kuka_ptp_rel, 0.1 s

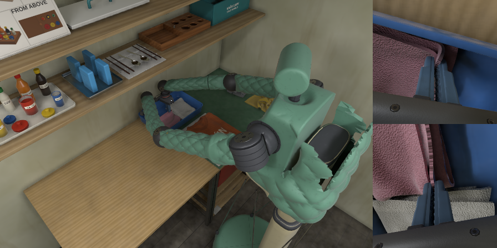R joints 66 13 -81 43 77 -85 -60, 960 -112 52, -21 0 -98, 98 0 -21, 3. L joints 60 7 -66 42 63 -89 -59, 952 45 45, -21 -2 -98, 98 0 -21, 4. Torso joints 871. Base. Camera -214 892 1440, 50 -50 -71, -71 -70 0

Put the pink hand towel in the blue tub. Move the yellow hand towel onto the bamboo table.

R: PTP_REL {A1 -0.03, A2 0.02, A3 0.00, A4 0.07, A5 0.00, A6 0.03, A7 0.03}
R: GRIP(17.6)
L: PTP_REL {A1 -0.01, A2 0.11, A3 -0.02, A4 0.25, A5 -0.04, A6 -0.08, A7 0.12}
L: GRIP(19.2)
